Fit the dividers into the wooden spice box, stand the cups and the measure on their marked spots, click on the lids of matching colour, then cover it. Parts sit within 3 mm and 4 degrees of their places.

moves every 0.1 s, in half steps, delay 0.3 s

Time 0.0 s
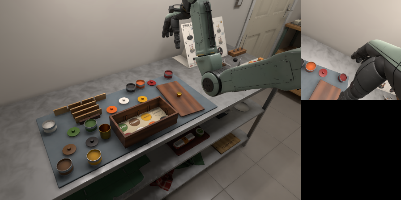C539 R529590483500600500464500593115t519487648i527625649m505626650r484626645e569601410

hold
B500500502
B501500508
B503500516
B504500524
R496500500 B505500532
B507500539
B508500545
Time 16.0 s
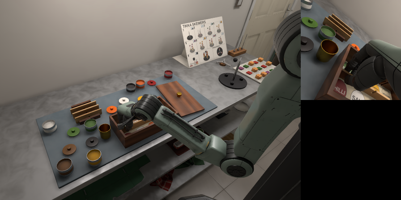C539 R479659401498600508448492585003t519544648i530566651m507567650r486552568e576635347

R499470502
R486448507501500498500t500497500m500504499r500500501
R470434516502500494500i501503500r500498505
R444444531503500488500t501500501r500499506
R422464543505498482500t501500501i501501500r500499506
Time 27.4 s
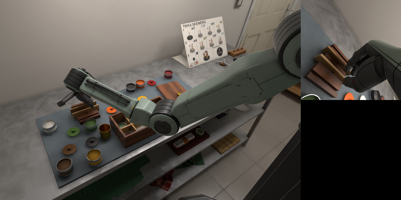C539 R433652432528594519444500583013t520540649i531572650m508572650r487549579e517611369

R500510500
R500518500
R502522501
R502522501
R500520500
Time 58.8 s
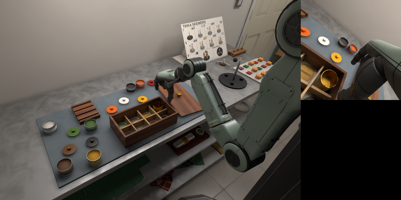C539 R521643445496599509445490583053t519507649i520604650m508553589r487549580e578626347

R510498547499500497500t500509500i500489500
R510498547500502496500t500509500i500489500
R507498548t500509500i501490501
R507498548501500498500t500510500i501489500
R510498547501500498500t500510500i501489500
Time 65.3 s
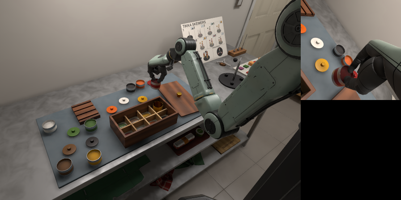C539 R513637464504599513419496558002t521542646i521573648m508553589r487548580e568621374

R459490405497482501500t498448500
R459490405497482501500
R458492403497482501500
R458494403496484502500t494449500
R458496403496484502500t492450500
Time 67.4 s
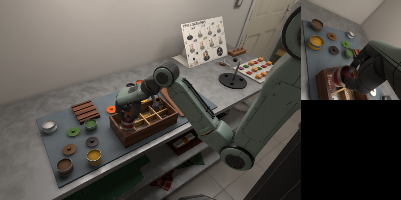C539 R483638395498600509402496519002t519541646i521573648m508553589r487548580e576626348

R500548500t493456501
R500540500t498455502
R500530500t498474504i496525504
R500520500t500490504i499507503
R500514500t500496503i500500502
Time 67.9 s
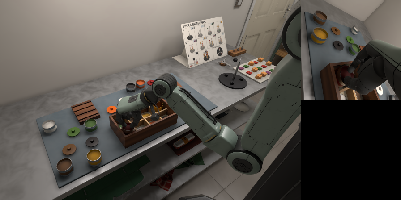C539 R482650395498599510402496519002t520542646i521573648m508553589r487548580e581626345

Rt500497502
Rt499500501i500499501
Rt499502501i500497501
R502502501
Rt500505499i501493498r500500499
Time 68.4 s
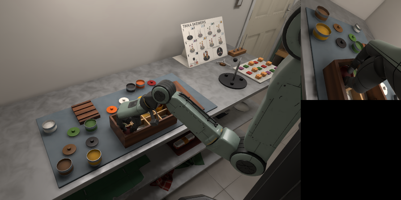C539 R482654395498599511402496519001t520542648i522571650m508553589r487548580e582626344

Rt502520493i504479492m500500497r500500497
R500498500t503525490i505475489m500500496r500500496
Rt499496502i499506502m500500501r500500501
R500496500
Ri499506502
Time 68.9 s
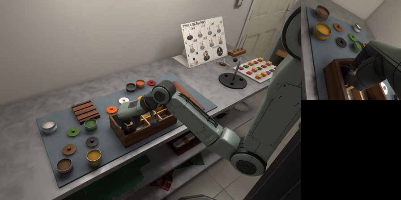C539 R482655395498599511402496519000t520548647i523563648m508553589r487548579e583626343

hold
Rt500499500
R500490500
R500474500
R483460489
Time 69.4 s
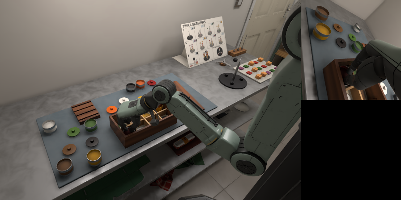C539 R482654395498599511402496519000t519544649i522568650m508553590r487548580e582626344

R460452469501498498500
R438462453503494499500
R423482443503492499500
R416498438503494499500
R414504437502494501500
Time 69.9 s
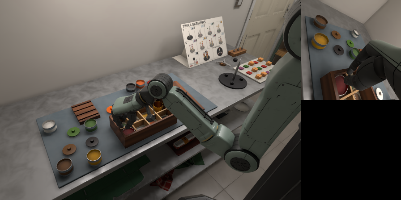C539 R477645390498599512402496518000t519544649i522568650m508553590r487548580e578626346

R415508436502492501500
R415510436502492501500
R415514436503494502500
R414516437503494502500
R418516440502494501500
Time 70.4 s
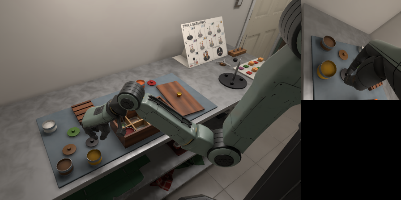C539 R453645373498599514401497511000t519544649i522568650m508553590r487548580e563625350

R423516443502494501500
R439514454502494501500
R462510471501496503500
R481504485
R495502497
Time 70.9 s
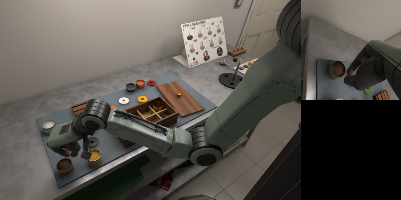C539 R431649357498598517400497506000t519544649i522568650m508553590r487548580e545620347

hold
hold
hold
R500500500
hold
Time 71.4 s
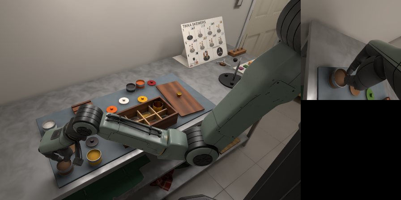C539 R427650354497598517400496505000t519544649i522568650m508553590r487548580e541619346

R501500503
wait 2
R500510500
R500518500
R500522500
R500522500
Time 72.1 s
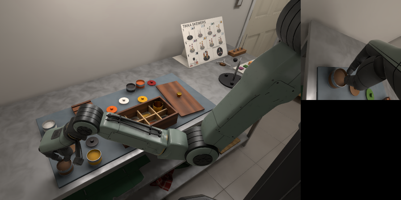C539 R427650355496598517400496505000t519544649i522568650m508553590r487548580e542619346

R500522500
R500518500
R500508500
Rt500499500i500501500
Rt500495500i499505500
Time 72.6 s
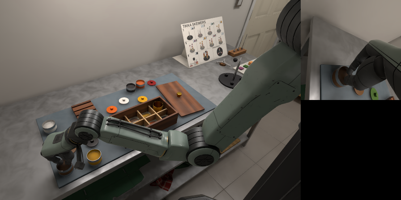C539 R427656355497598517400496505000t519544649i522568650m508553590r487548580e543620346

R500502500t501490500i499508500
Rt501485500i499510500
Rt500480500i498515500
Rt500477500i498519500
Rt499475501i497522501
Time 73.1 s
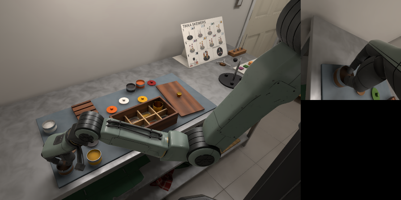C539 R427657354496598517400496505000t520542648i521570650m508553590r487548580e543620346

Rt499474502i496525502
Rt499472503i496528504
Rt499469503i496531504
R500498500t498467504i495534504
R500486500t498464504i495537504
R504470505t498471505i496527505
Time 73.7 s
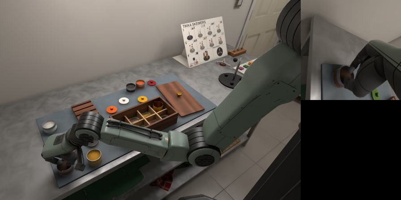C539 R427657355497598517400496505003t521539644i522571646m508553590r487548580e543620346

R523454524t498488504i498511504m500500498r500500498
R543448544t499495503i499503502m500499496r500500496
R556450560501498498500t499498502
R563458569501498498500t500497502i499507502m500500496r500500496
R565466573t499494502i498509502m500500496r500500497
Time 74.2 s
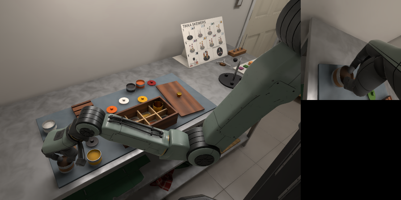C539 R429652357496598517400495505003t521539645i522570646m508553590r487548579e544620347

R568470572t499492502i498510502m500500496r500500497
R569472573t499491502i498510502m500500496r500501497
R571474574501498498500t499490502i498511502m500500498r500501499
R570478576t499489502m500500501r500501501
R570480576i498512502m500500503r500500503
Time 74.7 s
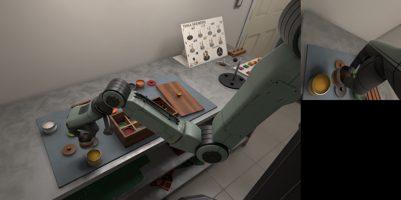C539 R446640375496598518400495503002t521541646i522571647m508552583r487548574e554623351

R570484576499500497500i498512503m500500503
R570486576t499488502m500500503r500499503
R570490576
R570494576501500498500m500500502r500500502
R569502573i498512502m500500502
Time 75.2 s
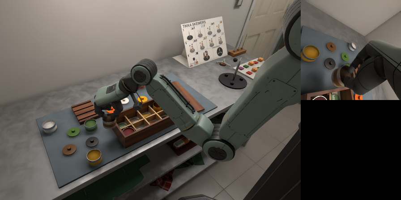C539 R465634395496598517400495502002t521541646i522571647m508552584r487549574e562624355

R562510566r500500501
R542518546
R521522523501500498500r500500501
R507514507
R502504501
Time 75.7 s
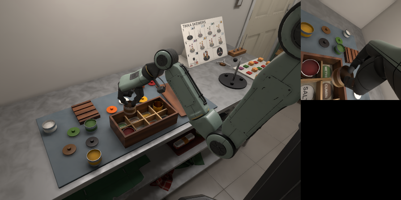C539 R484634415495598517400495502002t521541646i522572647m508552587r487549577e567625358

Rm500500501
hold
R500500500
R501508498
R499520497
R499534497
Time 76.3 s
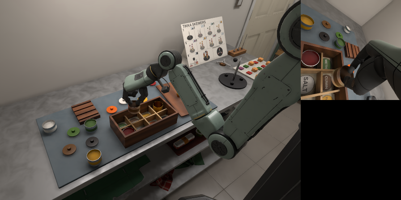C539 R487637418496598518400496502002t521541646i522572647m508552588r487549578e569625358

R500546500
R502550501
R501550498
R500540500
R500528500t499494502i500501502
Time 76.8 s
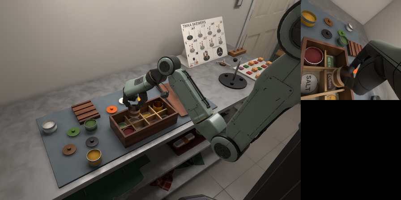C539 R487642418496598518400496502002t521541646i522572647m508552588r487549578e571626355

R500520500t500506499i501490498m500500498r500500499
R500514500t502519493i504477492m500500496r500500496
R500506500t503532487i506468485
Rt503527488m500500496r500500497
Rt498489504i497514505m499500505r500499505
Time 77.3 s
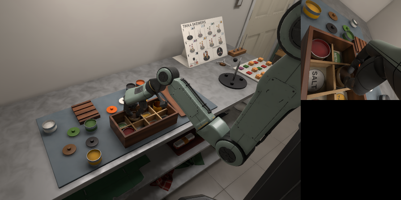C539 R487654418496598518400496502002t521540646i522570648m508552587r487549578e574626352

Rt499492504i498511505
Rt499496503i498508504r500500505
hold
R500498500t501517495i502486495m500500498r500501498
R500488500t503530488i505472487m501500496r500500496
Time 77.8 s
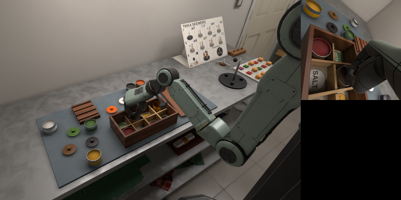C539 R487655418496598518400496502000t520543647i522568649m508552588r487548578e574626352

R497476501t504530487i506473486
R488470500t500494502i499505502m500500502r500500502
R489480498t501503499i500497499m500500502r500500502
Rt502513495i502487495m500500498r500501498
Rt500497501i499503501m500500502r500500501
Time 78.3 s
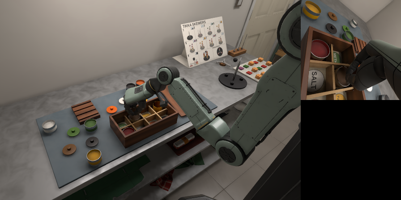C539 R487652418496598518400496502000t519551646i523563648m508552586r487549576e573626352

R498496499t501498501i500503501m500501500r500500499
R483482496t501497501m500500499r500500499
R464470493t500496501i499503501m500500502r500500502
R437474490500498500500t500502499i500497499m500500501r500500502
R413486487t501509497i501491497m500500498r500500499
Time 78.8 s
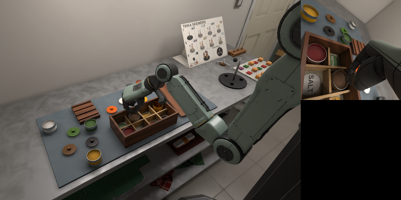C539 R485649418496598518400496502000t519548647i522566649m508552588r487549578e572626354

R403494485500498500500t501513496i502487495m500500496
R403498485500496500500m500500496r500500496
R404500483t500502500i500498500m500500496r500500497
R404502483501498503500t500497501i500503501m500500496r500500497
R404506483t500494502i499506502m500500506r500500505
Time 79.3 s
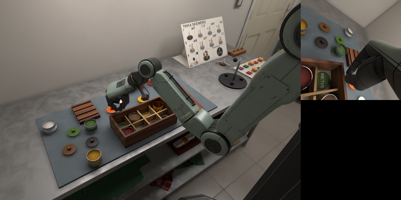C539 R467644415497598518400496501000t520549647i522564648m508552586r487549576e560623361

R404506486501498503500
R403508485t500496501i499503501
R403508485501498503500r500500502
R405508484499496502500
R405510484t500501500i500499500
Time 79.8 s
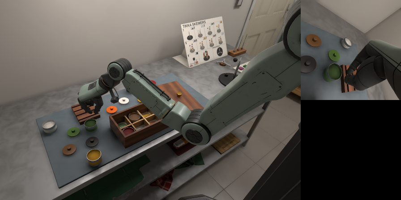C539 R440645411497598518400497498000t519545648i522569650m508552588r487549578e543617366

R404512486501498503500
R404512486
R412510486501498503500
R422508488
R443506492501498503500
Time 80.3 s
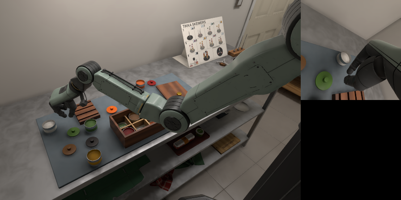C539 R413648407497599517400497496000t519544649i521569651m508552590r487549580e523606370

R464504496
R485504497
hold
hold
hold
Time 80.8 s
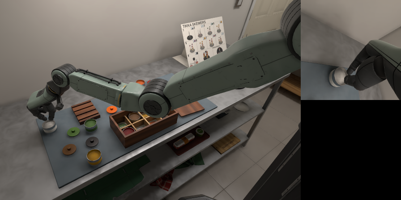C539 R395650404496599517400497495000t519544649i522569651m508552590r487549580e507592371

R501510503
R501518503
R502522501
R500522500501500503500
R500522500
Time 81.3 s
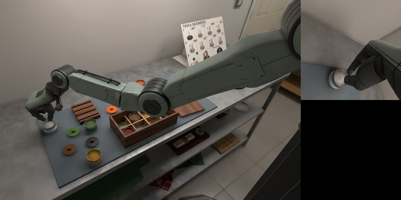C539 R394651403495598517400496494000t519544649i522569651m508552590r487549580e507592371

R500518500
hold
Rt500498500i500501500
Rt500494500i499505500
Rt500489500i499508500
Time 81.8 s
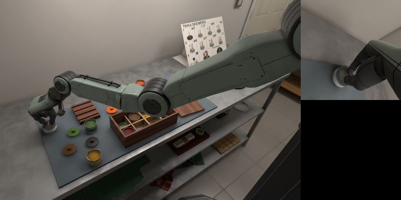C539 R394657404495598517400495494000t519544649i522569651m508552590r487549580e507592372

Rt501485500i499510500
Rt500480500i498515500
Rt500477500i497519500
Rt499475501i497523501
Rt499474502i496526502
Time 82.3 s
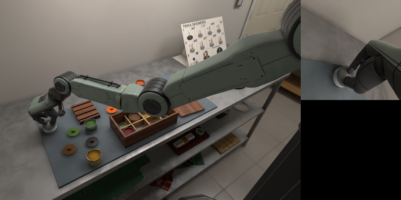C539 R394657404494598517400495494002t520541647i522570649m508552590r487549580e507592371

Rt499472503i496529503
Rt499469504i496532504
R500498500t498466504i495534504
R503486499t498474505i496526505
R507474500t498489504i498512504m500500498r500500499
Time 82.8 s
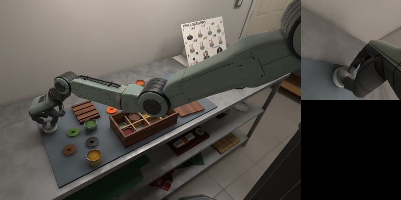C539 R394657404494598517400495494004t521539644i522571645m508553590r487549580e507592372

R528468501500498500500t499497503i499505503m500499496r500500496
R549468501t499501501i499501501
R562472500t499497502i499504502m500500496r500500496
R570472502498498499500t499494502i499506502m500500496r500500497
R579474503t499492502i498509502m500500496r500500497
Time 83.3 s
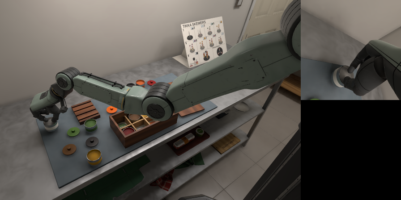C539 R398652404494598517400495494002t521540646i522571647m508552587r487549577e511596371

R587476502501498498500t499490502i498510502m500500496r500500497
R597474501501496498500m500501498r500501498
R602474501499496497500t499489502i498511502m500501500r500501500
R603476502m500500503r500500502
R602480501499498497500t499488502r500500503
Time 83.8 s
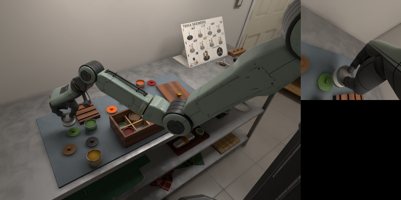C539 R420644404493598518401494492002t521541646i522571647m508552581r487549573e528609368

R600480503499496497500i498512503m499500503r500499503
R603480502498496496500m499500503
R603482502498496496500r500500502
R603484502m500500502
R603486502499498497500r500500502
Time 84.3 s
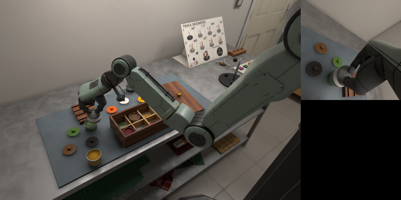C539 R448638404492598517401494489002t521541646i522572647m508552584r487549575e547619364

R603490502499496497500m500500501
R604492501499496497500t499487503m500500501
R602498501
R596506503499498497500m500500501
R573514502
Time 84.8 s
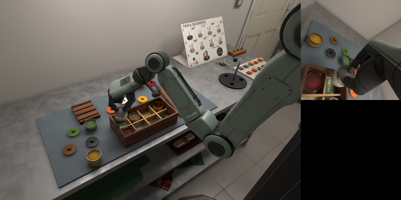C539 R474634404492598517401494486002t521541646i522572647m508552586r487549578e564624358

R542520501499498497500
R518518502
hold
hold
hold
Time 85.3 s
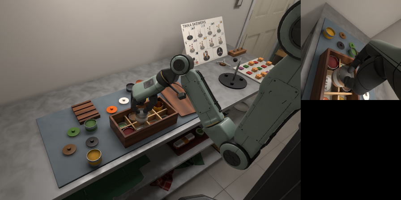C539 R496636404492598517401495484002t521541646i522572647m508552587r487549578e576626349

R500508500497500498500
R499520502494500498500
R501534503
R501544503
R500550500
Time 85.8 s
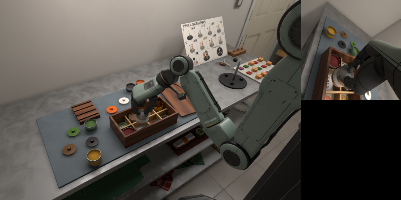C539 R496638404493599515401496484002t521541646i522572647m508552587r487549578e577626349

R501552498
R500544500
R500532500t499495502i499503502
R500522500t500507499i501492499m500500499r500500499
R500514500t502521493i504479492m500500497r500500497
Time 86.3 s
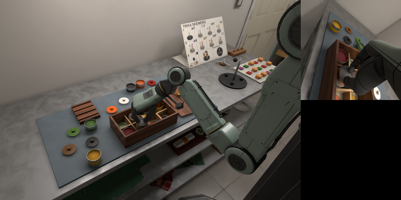C539 R496651404494599514401496484002t521541646i522572647m508552587r487549578e580626345

R500508500t503533486i506468485m500500496
Rt503528487i505474487m500500496r500500497
Rt498489504i497512504m500500505r500500504
R500498500t499492504i498509504
Rt500495504i499507504
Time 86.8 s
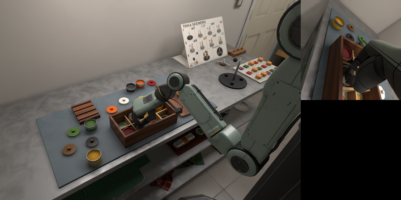C539 R496656404493599514401496484000t521550644i524562646m508552584r487549575e581626343

Rt500498502r500500502
Rt501502500i500499500
R500500500t502517494i502483493m500500497r500500498
Rt504530487i505471486m500499496r500500496
Rt504531485i506471485
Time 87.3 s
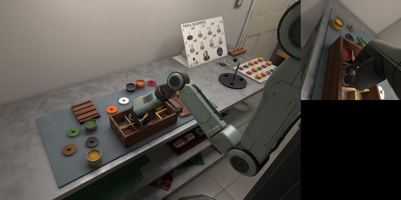C539 R496655404493599514401496484000t519545648i522569650m508552590r487548580e581626343

Rm500500496r500500496
R500500500m500500496r500500497
Rt504526488i505474487m500500496r500500497
R500492500t500492502i499506502m500499504r500500506
R498478499t500491502r500500506
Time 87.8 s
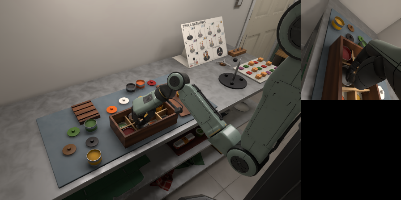C539 R496655404493599514401496484000t519552646i523564648m508552585r487549575e581626343

R488464490t500491502i499506502
R471454474500502500500m500501502
R452462460500504500500m500501502
R438476445500506500500t501500500
R429488437502506501500m500501501
